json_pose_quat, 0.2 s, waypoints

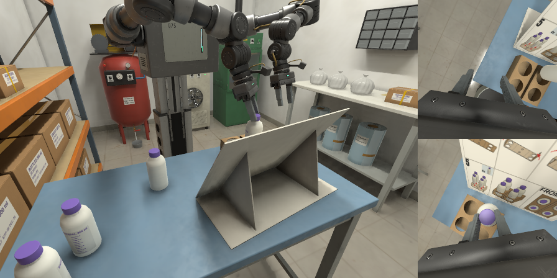R 544 47 1052, 33 20 -92, 53 -85 0, 31. L 475 292 1045, 32 2 -95, 8 -100 0, 60. Base. Camera 1018 -436 1294, -76 47 -45, 53 85 -1
{"right": {"position": [0.544, 0.047, 1.052], "rotation": [0.052, -0.942, -0.272, -0.188], "gripper": 0.031}, "left": {"position": [0.475, 0.292, 1.045], "rotation": [0.006, -0.986, -0.041, -0.160], "gripper": 0.060}, "base": [0.000, 0.000, 0.000]}

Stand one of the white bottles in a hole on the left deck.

{"right": {"position": [0.538, 0.098, 1.051], "rotation": [0.063, -0.930, -0.309, -0.189], "gripper": 0.001}, "left": {"position": [0.476, 0.291, 1.045]}}
